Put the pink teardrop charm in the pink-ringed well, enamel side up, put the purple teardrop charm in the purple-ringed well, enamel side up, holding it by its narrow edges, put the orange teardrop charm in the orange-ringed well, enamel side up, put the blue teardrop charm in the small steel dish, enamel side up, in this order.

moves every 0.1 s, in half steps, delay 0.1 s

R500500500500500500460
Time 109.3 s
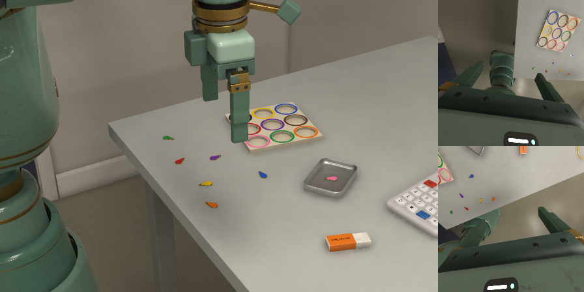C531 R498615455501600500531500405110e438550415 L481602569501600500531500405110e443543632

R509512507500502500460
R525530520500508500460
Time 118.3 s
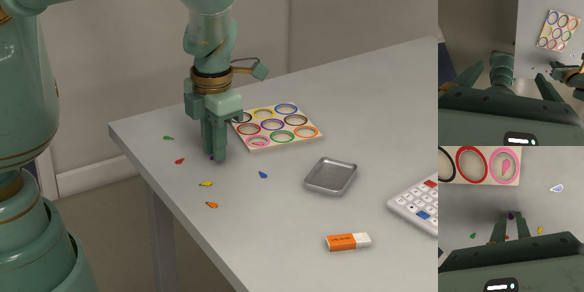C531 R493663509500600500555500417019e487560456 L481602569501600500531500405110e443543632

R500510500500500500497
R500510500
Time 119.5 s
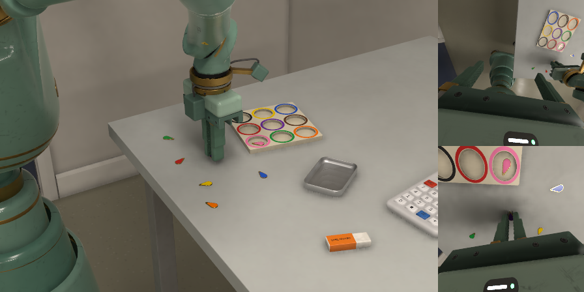C531 R493659510501600501556500417011e486559454 L481602569501600500531500405110e443543632

R533456530507494491500
R549468543508490488500
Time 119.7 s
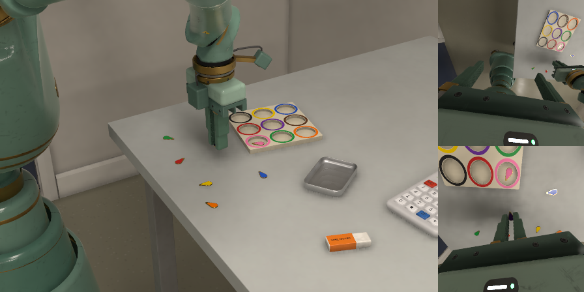C531 R496656512504600503557500418011e486556455 L480602569501600500531500405110e443543632

R562480553510490487500
R563494555512490487500e514514525
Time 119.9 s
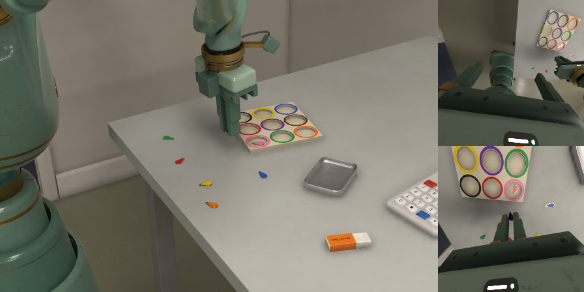C531 R503654518508599507560500420011e487555458 L481602569501600500531500405110e443543632

R564502556513490484500e515522526 Le500500500
R559512550511490485500e516526528
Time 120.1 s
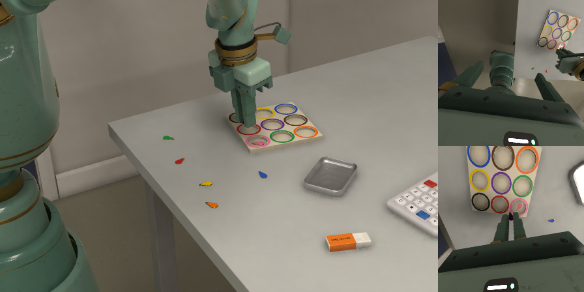C531 R510654524513598511564500423011e489558461 L481602569501600500531500405110e443543632

R552518544510492487500
R536520531509494490500
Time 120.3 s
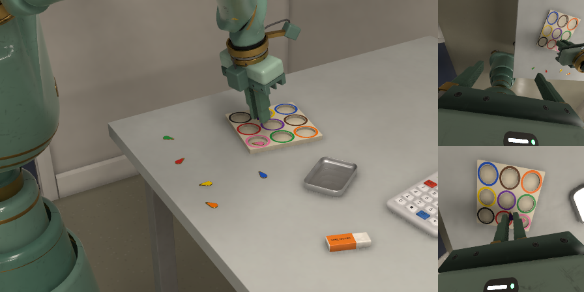C531 R516656529517597515566500425011e490561464 L481602569501600500531500405110e443542632

R521518520505496491500
R510510509504498494500
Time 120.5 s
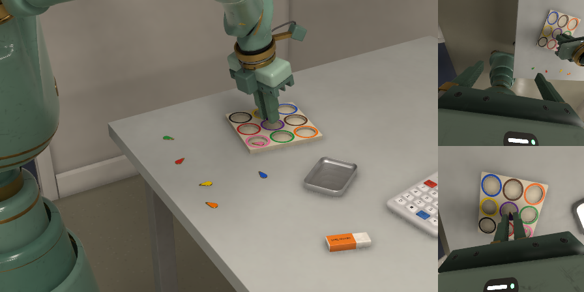C531 R519658531520597517567500426011e491563466 L481602569501600500531500405110e443543632

hold
hold
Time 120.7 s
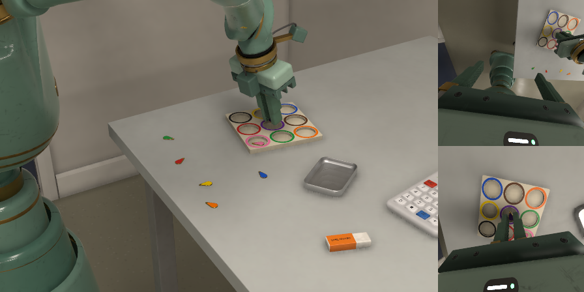C531 R519658532520596519568500426011e491563466 L481602569501600500531500405110e443543632

hold
hold
R496506500500498500500e502494510
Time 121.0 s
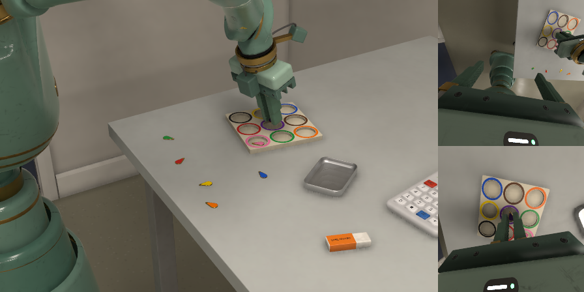C531 R519658532521596519568500426011e491563465 L481602569501600500531500405110e443543632

R492512501
R494510502
